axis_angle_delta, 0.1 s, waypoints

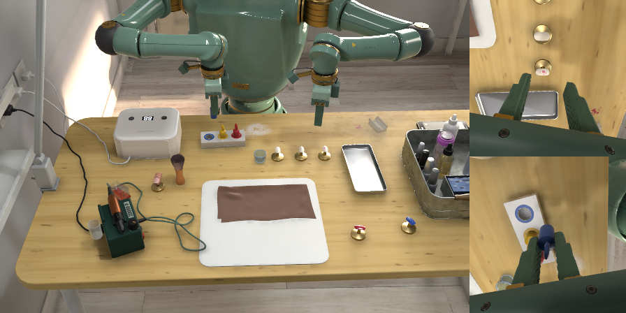R 399 -20 856, -1 0 -100, -96 -29 1, 18. L 419 294 894, -1 0 -100, -100 -4 1, 42. Base. Camera 1595 374 1753, -73 -20 -66, -25 97 -2

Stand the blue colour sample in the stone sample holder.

right position: 4.0 -0.7 -2.7; rotation: 0.28 -0.96 -0.07 0.7; gripper: 0.0
left position: 0.0 0.0 0.0; rotation: -0.22 -0.97 -0.02 0.6
base: 0.0 0.0 -0.1
